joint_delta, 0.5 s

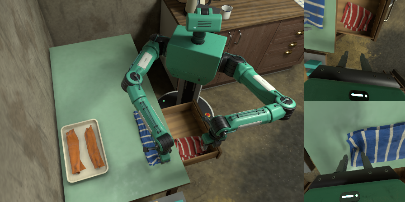R joints 99 2 -110 58 108 -82 103, 704 20 838, -4 -4 -100, -78 -63 5, 42. L joints 106 45 -94 95 102 -96 -90, 608 242 971, -1 -1 -100, -63 78 0, 39. Torso joints 499. Base. Camera 1273 153 2139, -57 -20 -80, -36 93 2

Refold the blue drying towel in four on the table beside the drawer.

R499504500503498501499500 L499497501500500500503500 B500500500
